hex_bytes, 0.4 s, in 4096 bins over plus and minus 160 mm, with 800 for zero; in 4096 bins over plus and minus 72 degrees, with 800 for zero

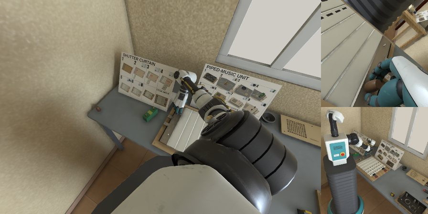R 130 713 483, 0 100 0, -47 0 -88, 28, tips 15 25 125, 24 69 125, 6 69 125, -10 41 66, -22 39 59. Base. Head -42 54. Camera 1542, 0 81 58, 100 0 0

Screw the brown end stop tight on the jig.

7FC8047FB800800800EE680087E7DE7F67C47F78007BB7EE8008007F2800800800800800800800800
